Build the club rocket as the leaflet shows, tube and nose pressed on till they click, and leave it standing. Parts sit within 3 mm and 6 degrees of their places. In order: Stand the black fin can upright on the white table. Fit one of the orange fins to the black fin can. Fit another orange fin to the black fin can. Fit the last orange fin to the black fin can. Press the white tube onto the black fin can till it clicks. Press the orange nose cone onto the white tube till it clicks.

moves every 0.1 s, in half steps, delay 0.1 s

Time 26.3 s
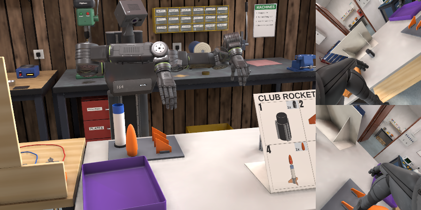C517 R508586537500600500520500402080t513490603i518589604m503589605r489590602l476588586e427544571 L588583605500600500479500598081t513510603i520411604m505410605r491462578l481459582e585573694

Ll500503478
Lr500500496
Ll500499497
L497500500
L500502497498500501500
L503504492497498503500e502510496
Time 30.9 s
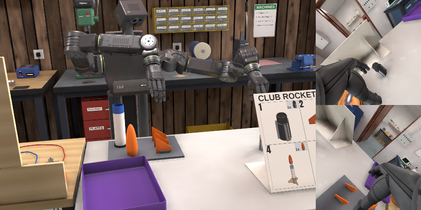C517 R495578538500600499521499402080t513490603i518589604m503590605r489590602l476588586e414531575 L595593555501600490479510597066t513500605i520421605m505422605r492467556l482467550e588582651

R357460516e379442559 L504528417507500499500t499500500i500501500m500501500r500499500l501500500e477486414
R354470516e374472550 L504528417507500499500t500504500e470488412
R353476518 L505528418507500499500r500500501l500500501
R353480518 L505526424507500499500
R353482518 L503522434506500500500
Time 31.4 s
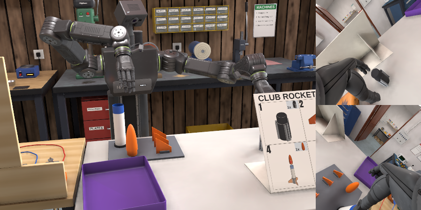C517 R468570540500600499521499402080t513490603i518589604m503590605r489590602l476588586e389520586 L596599539500600497480503598060t512496605i520424605m505424605r492466555l482467550e583580634

R353482518 L500518449t500501500
R354482519e381544559 L499510466502500499500
R354482519e388552564 L500506482
R354482519e395560566 L499502493
R354484516e404568566
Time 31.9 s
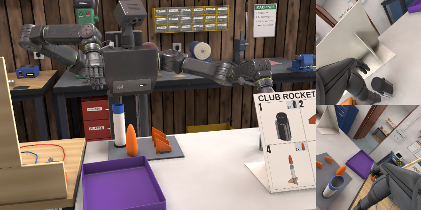C517 R439566543501600500520499402080t513490603i518589604m503590605r489590602l476588586e363527597 L596603529500600500480500598062t512498605i520423605m505424605r492466556l482467550e577578622

R357484516
R370486516
R387488514e446562550
R416490510e465536542
R442492506e478520530
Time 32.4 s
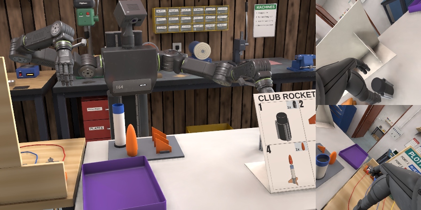C517 R412563546501600500521500402080t513490603i518589604m503590605r489590602l476588586e346542610 L596603528500600500480500598062t512498605i520423605m505424605r492466556l482467550e577578622

R467494505e490506516
hold
hold
hold
hold
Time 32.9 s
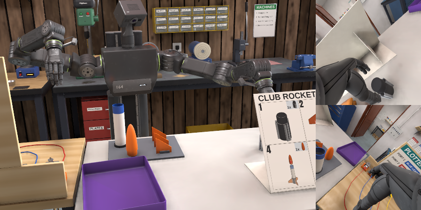C517 R404562547500600500520500402080t513490603i518589604m503590605r489590602l476588586e343544614 L596603528500600500480500598062t512498605i520423605m505424605r492466556l482467550e577578622

hold
hold
hold
R498498504 L501498502
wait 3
L500512503
L500526503
L503544503500498500500
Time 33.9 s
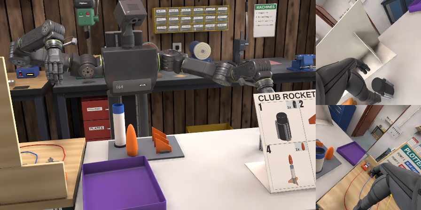C517 R404562547500600500520500402080t513490603i518589604m503590605r489590602l476588586e343544614 L597603528500600500480500598062t512498605i520423605m505424605r492466556l482467550e577579621

L503552503
L503550503
L501538502
L500522503
hold
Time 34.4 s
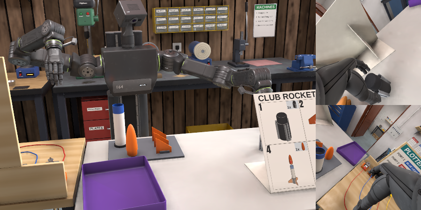C517 R404562547500600500520500402080t513490603i518589604m503590605r489590602l476588586e343544614 L597613528500600500479500598062t512498605i520423605m505424605r492466556l482467550e576583623

L498502501
hold
hold
hold
Lt500496500i500505500m500506500
Lt500490500i500511500m500511500
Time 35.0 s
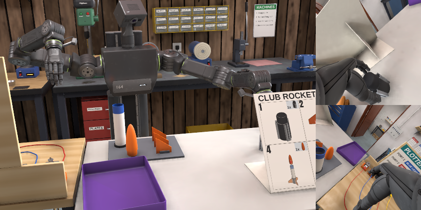C517 R404562547500600500520500402080t513490603i518589604m503590605r489590602l476588586e343544614 L597614528500600500479500598061t512498605i520424605m505424605r492466556l482467550e576583623

L500498503t500489500i500512500m500512500
Lt500490500i500511500m500512500
Lt500490500i500510500
Lt500491500i500505500m500505500
Lt500498499i500502499m500502499
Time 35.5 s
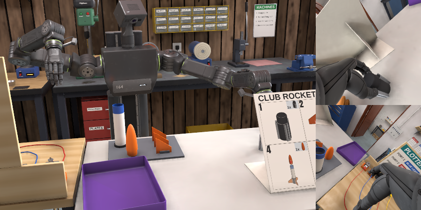C517 R404562547500600500520500402080t513490603i518589604m503590605r489590602l476588586e343544614 L597614528500600500479500598033t512485605i520439606m505439606r492466556l482467550e576583623

Lt501490498i499506499m500506498r500500498l500500498
Lt502481495i499510497m499510496l501500498
Lt502478494i499511497m499510496r500500497
Lt502477494i499513497m500512497l501499498
Lr500500498
Lr500500498l500500498
Lm499511496r500500498l500500498
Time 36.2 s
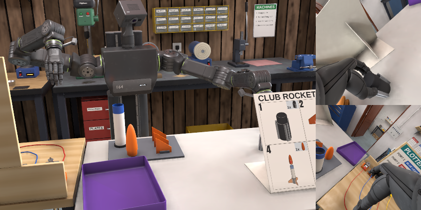C517 R404562547500600500520500402080t513490603i518589604m503590605r489590602l476588586e343544614 L597614528500600500479500598031t513484605i520440605m506441605r492466552l483466547e576583623

L498488501
L498472501r500500498l500500498
L485452508500506500500
L462436517500514500500
L433442530500526500500r500499498l500499499
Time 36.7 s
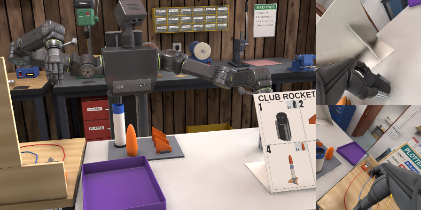C517 R404562547500600500520500402080t513490603i518589604m503590605r489590602l476588586e343544614 L597611528500600500480500598031t513484605i520440605m505442605r492466549l482467544e577582623

L407464539500536500500e523500538
L387490547501544502500e526500544
L378506552501548502500e524502545
R498498501 L373512553501550502500e519504539
L372514554501552502500r499499499l500499499
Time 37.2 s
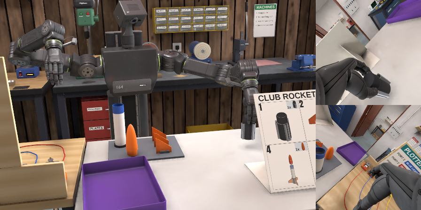C517 R404562547500600500520500402080t513490603i518589604m503590605r489590602l476588586e343544614 L579604535501600500503500600031t513484605i520440605m505442605r492465548l482466543e581581630

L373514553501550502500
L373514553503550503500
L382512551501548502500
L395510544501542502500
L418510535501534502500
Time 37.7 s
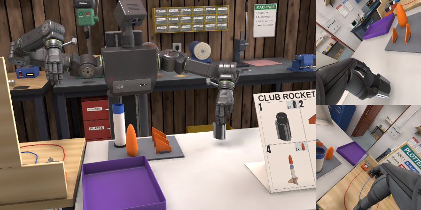C517 R404562547500600500520500402080t513490603i518589604m503590605r489590602l476588586e343544614 L555607545502600500536500593031t513484605i520440605m505442605r491464547l482465542e583584635

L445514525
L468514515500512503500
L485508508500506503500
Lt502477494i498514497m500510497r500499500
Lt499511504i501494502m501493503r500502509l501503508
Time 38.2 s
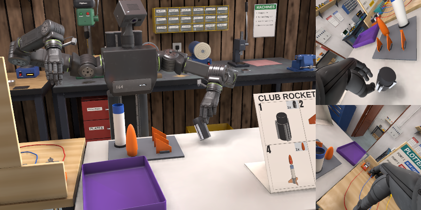C517 R404562547500600500520500402080t513490603i518589604m503590605r489590602l476588586e343544614 L543610549501600500550500587004t514467601i519450603m505451602r491464547l482465542e583585636

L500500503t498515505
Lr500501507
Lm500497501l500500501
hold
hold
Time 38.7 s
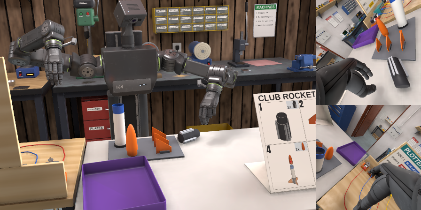C517 R404562547500600500520500402080t513490603i518589604m503590605r489590602l476588586e343544614 L543610550500600500551500586021t513477604i520444605m506444605r491466555l482468550e583586636

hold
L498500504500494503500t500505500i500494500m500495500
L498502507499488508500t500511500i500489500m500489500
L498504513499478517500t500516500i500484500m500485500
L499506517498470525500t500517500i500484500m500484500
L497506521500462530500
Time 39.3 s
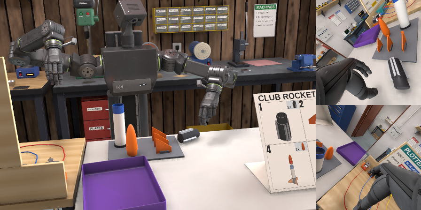C517 R404562547500600500520500402080t513490603i518589604m503590605r489590602l476588586e343544614 L543611550497600500546502589042t512488604i520433605m505433605r491466556l482468550e583586637

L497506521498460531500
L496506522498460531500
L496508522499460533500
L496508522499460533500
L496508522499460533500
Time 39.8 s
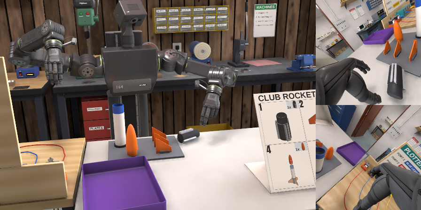C517 R404562547500600500520500402080t513490603i518589604m503590605r489590602l476588586e343544614 L542612554476597495519510598064t512499604i520423605m505422605r491466556l482468550e586586647

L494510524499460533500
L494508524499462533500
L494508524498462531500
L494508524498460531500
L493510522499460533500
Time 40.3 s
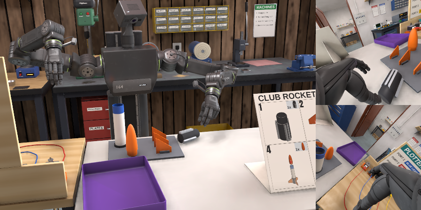C517 R404562547500600500520500402080t513490603i518589604m503590605r489590602l476588586e343544614 L540614558458590485489511599064t512499604i520423605m505422605r491466556l482468550e588585656

L493508522499460533500
L494510524499460533500
L494508524498462531500
L493508522498464528500
L493506519498468525500e502492517
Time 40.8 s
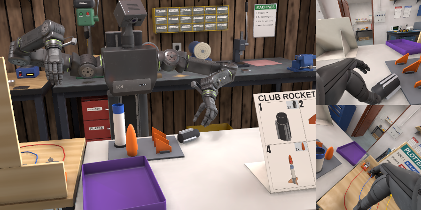C517 R404562547500600500520500402080t513490603i518589604m503590605r489590602l476588586e343544614 L539615562446579471460507591064t512499604i520423605m505422605r491466556l482468550e589584663

L495506515500476518500
L496504511501482513500
hold
L498500504501496504500
hold
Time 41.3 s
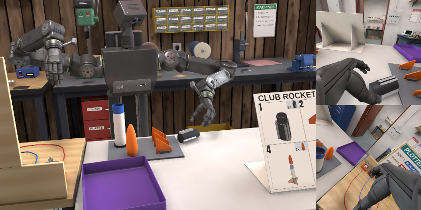C517 R404562547500600500520500402080t513490603i518589604m503590605r489590602l476588586e343544614 L538616564442572461445501583064t512499604i520423605m505422605r491466556l482468550e589583666

hold
hold
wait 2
L497508500
L495518497
L490530495498500501500
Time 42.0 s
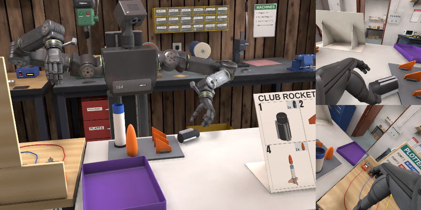C517 R404562547500600500520500402080t513490603i518589604m503590605r489590602l476588586e343544614 L538617564441571461445500583064t512499604i520423605m505422605r491466556l482468550e589583666

L489540494
L488544492
L486544491
L489536494
L492528497
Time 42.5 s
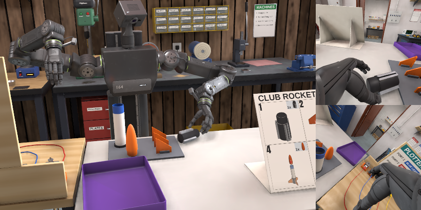C517 R404562547500600500520500402080t513490603i518589604m503590605r489590602l476588586e343544614 L535624562441571461445500583064t512499604i520423605m505422605r491466556l482468550e587589664

L496516498
hold
hold
L498500501
hold
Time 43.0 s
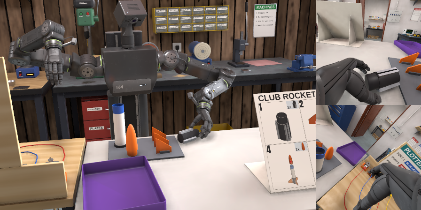C517 R404562547500600500520500402080t513490603i518589604m503590605r489590602l476588586e343544614 L535628561441571461445500583064t512499604i520423605m505422605r491466556l482468550e586592663

hold
Lt500493500i500506500m500505500
Lt500488500i500512500m500511500
Lt500487500i500512500m500512500
Lt500488500i500512500m500512500
Lt500490500i500511500m500512500
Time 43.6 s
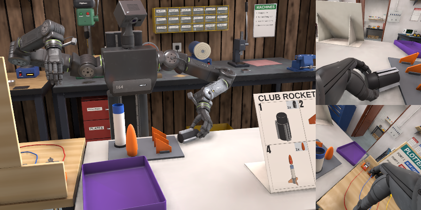C517 R404562547500600500520500402080t513490603i518589604m503590605r489590602l476588586e343544614 L534628561441571461445500583041t512487604i520434605m505434606r491466556l482468550e586592663

Lt500491500i500505500m500505500
Lt500497499i499503499m500502499
Lt501485496i499507498m500507497r500500498l500499499
Lt502474492i498513496m499512495l501500498
Lt503471491i498515496m499514495r500500497l501500498
Lt503470491i498516496m499515495l501500498
Lr500500498l501500498
Lr500500498l500500498
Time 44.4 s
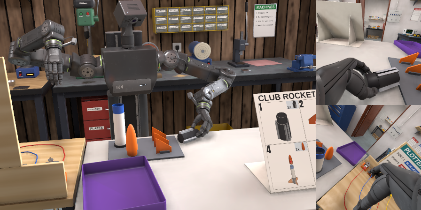C517 R404562547500600500520500402080t513490603i518589604m503590605r489590602l476588586e343544614 L534628561441571461445500583031t513484604i520439605m505440605r491466552l483467547e586592663

Lr500500498l500500498
L501492502
L500480503t502470490r500500498l500499498
L500462500500502494500
L502444496502506485500
L503436492503512473500r500499498l500499499
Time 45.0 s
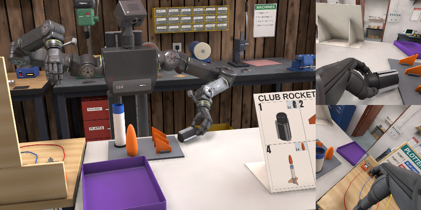C517 R404562547500600500520500402080t513490603i518589604m503590605r489590602l476588586e343544614 L535625561442572461445501584031t512484604i520440605m505440605r492466549l482466544e587591663

L505440490506516465500
L504448489507518459500
L504458489507518457500
L504464489507518457500
L504470489506518455500
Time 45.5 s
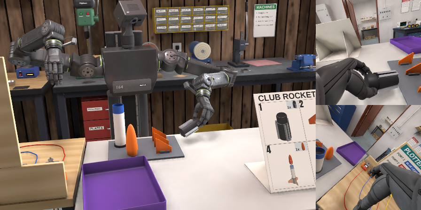C517 R404562547500600500520500402080t513490603i518589604m503590605r489590602l476588586e343544614 L536615559458586470456510589031t511484604i520440605m505440605r492465548l482465543e587589656

L504476489509518455500
L502480487507518454500
L502484487507518454500
L502488487507518454500e490492453
L502490490509518455500e493482456
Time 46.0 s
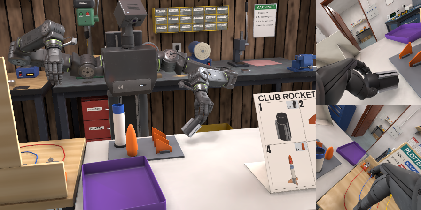C517 R404562547500600500520500402080t513490603i518589604m503590605r489590602l476588586e343544614 L537611557484596479472516594031t511484604i520440605m505440605r492465548l482465543e585589647

L502490490507518457500e494472457
L502492490507518457500e494472460
L502494490507518454500e494468460
L503496492507518454500e493466461
L503496492507518454500e493458461
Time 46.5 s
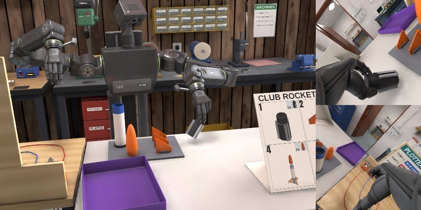C517 R404562547500600500520500402080t513490603i518589604m503590605r489590602l476588586e343544614 L539610554513598484489517598031t511484604i520440605m505440605r492465548l482465543e584584638

L502498490507518457500e493446461
L502498490509518455500e493436461
L503500492509518455500e490430461
Re502500499 L502500493507518454500e488426462
Re503500497 L502500493507518454500e484428464
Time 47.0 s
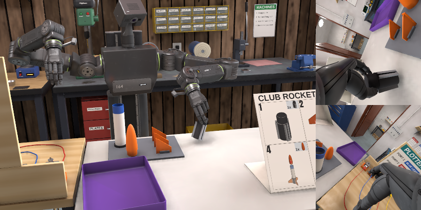C517 R404562547500600500520500402080t513490603i518589604m503590605r489590602l476588586e343544614 L540610552541590486507513599031t511484604i520440605m505440605r492465548l482465543e583574631

L505500493506518455500e478428463
L505500493507518457500e478434466
L505500493508516461500e478444469
L503500495506514468500t505470490r500499499e479452473
L503500497504510475500
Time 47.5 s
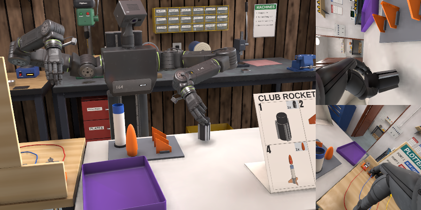C517 R404562547500600500520500402080t513490603i518589604m503590605r489590602l476588586e343544614 L542610550564575483521504598031t511484604i520440605m505440605r492465547l482465543e579560624

L502500499502506485500e488476486
hold
hold
hold
Lt502470490r500499500
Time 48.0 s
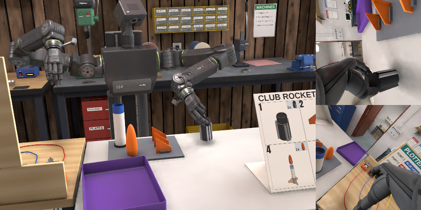C517 R404562547500600500520500402080t513490603i518589604m503590605r489590602l476588586e343544614 L542610550570569482525500597031t513484605i520440605m505440605r492465547l482465543e577556621

hold
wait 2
L503502500502500506500e498492501
L504506499505500512500e504492507
L507510499508500515500e501486507
L506512500508500515500e505492509
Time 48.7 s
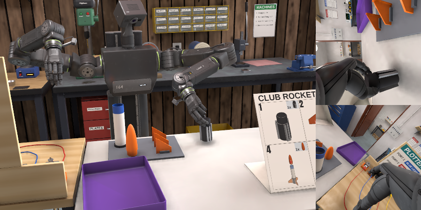C517 R404562547500600500520500402080t513490603i518589604m503590605r489590602l476588586e343544614 L542611549568572483525499597031t513484605i520440605m505440605r492464547l482465543e577555622

L503514500505500512500t501470490e500492503
L501514502
L501510502
hold
hold
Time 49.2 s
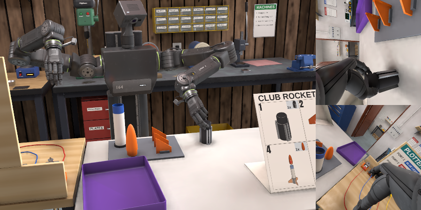C517 R404562547500600500520500402080t513490603i518589604m503590605r489590602l476588586e343544614 L543613549563576485525498597031t511484604i520440605m505440605r492464547l482465543e577554623

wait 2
Lt501484497i499508499m500507498
Lt501500500i500501500m500501500
Lt500501500i500499500m500499500
Lt500501500i500498500m500498500
Lt500501500i500497500m500497500
Lt500501500i500497500m500497500
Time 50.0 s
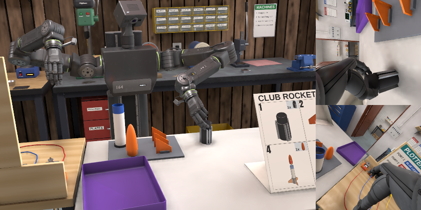C517 R404562547500600500520500402080t513490603i518589604m503590605r489590602l476588586e343544614 L543614549563576485525498597036t511487605i520438605m504438606r492464547l482465543e577554623

Lt501507499i500492500m500492500r500502502l500500502
Lt501510500i500488500m501489500r500502503l500501503
Lt501508500i500491500r500502505l501502503
Lr500501503l500501504
Lt500501500
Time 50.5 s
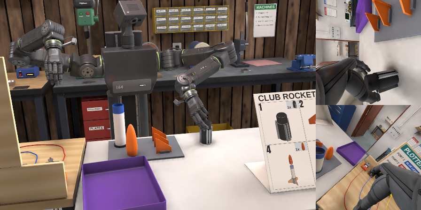C517 R404562547500600500520500402080t513490603i518589604m503590605r489590602l476588586e343544614 L543614549563576485525498597057t512496605i520426606m505427606r492466551l482467546e577554623

Lr500500502
Ll500500501
Lt500499500r500500502l501500501
L497494503r500500502
L488486505
L476472506l500500501
L461460507500498503500e480464483
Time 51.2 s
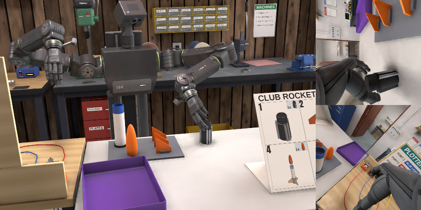C517 R404562547500600500520500402080t513490603i518589604m503590605r489590602l476588586e343544614 L543613549563576485525498597058t512496605i520426605m505426606r492466555l482467549e577553623

L449454502499496511500e469448477
L438458496499490523500e463442474
L433468487498484531500e462458469
L430476481496480538500e465472469
L431484479497480542500e465478469
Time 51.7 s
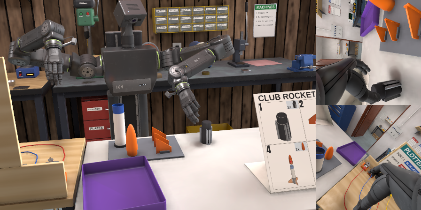C517 R404562547500600500520500402080t513490603i518589604m503590605r489590602l476588586e343544614 L532606549556582487521501598058t512496605i520426605m505426606r492466555l482467550e572545618

L431490476496480544500e466484471
L429498477496480544500e471496470
L428506478496480544500
L425514481496480544500
L422524481496480544500
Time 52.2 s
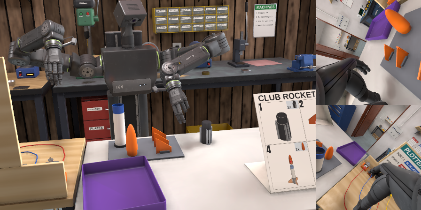C517 R404562547500600500520500402080t513490603i518589604m503590605r489590602l476588586e343544614 L517605544532594492505507600058t512496605i520426605m505426606r492466555l482467550e565543612

L425528484496482541500
L431530486496484535500
L444526491497488530500e478526474
L459520493497490521500
L476512497498494513500
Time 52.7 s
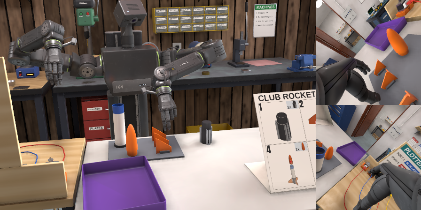C517 R404562547500600500520500402080t513490603i518589604m503590605r489590602l476588586e343544614 L502610541507599492491508599058t512496605i520426605m505426606r492466555l482467550e560549605

L489506499
hold
hold
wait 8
L501506502t500495500i500505500m500506500
L501516502498502501500t500489500i500510500m500511500
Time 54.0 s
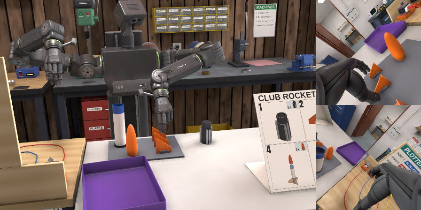C517 R404562547500600500520500402080t513490603i518589604m503590605r489590602l476588586e343544614 L498612540502600492488509599058t512496605i520426605m505426606r492466555l482467550e559550604

L501532502t500489500i500511500m500512500
L503544500498504501500t500489500i500511500
L503548500t500495500i500505500m500506500
L502546499t500497500i500504500
L500536500500502503500m500502499
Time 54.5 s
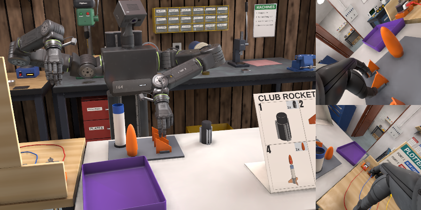C517 R404562547500600500520500402080t513490603i518589604m503590605r489590602l476588586e343544614 L498618540501600491489509599030t512482605i520440606m505439606r492466555l482467550e559554603

L501526502t501489498i500507499m500506498r500500499l500500499
Lt500497499i500502499m500502499r500500501l500501500
Lt500500501i500499500m500499501r500500501
Lt500504501
hold
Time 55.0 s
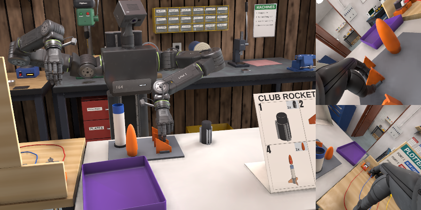C517 R404562547500600500520500402080t513490603i518589604m503590605r489590602l476588586e343544614 L498623539500600491490509599021t513478604i520443605m505444605r492466555l482468550e559558603

Ll500499500
hold
Lt500494500i500505500m500506500
hold
Li500505500m500506500
Lt500495500i500505500m500506500
Lt500495500i500505500m500506500
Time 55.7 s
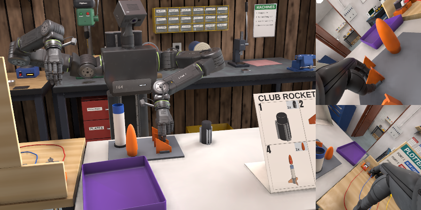C517 R404562547500600500520500402080t513490603i518589604m503590605r489590602l476588586e343544614 L498624539500600491490509599015t513474605i520447605m505448606r492466556l482467550e559558603

Lt500495500i500506500m500506500
Lt500495500i500506500m500506500
Lt500495500i500506500m500505500
Lt500494499i500505499m500502499
Lt501485494i498507497m499508495r500500499l501500499
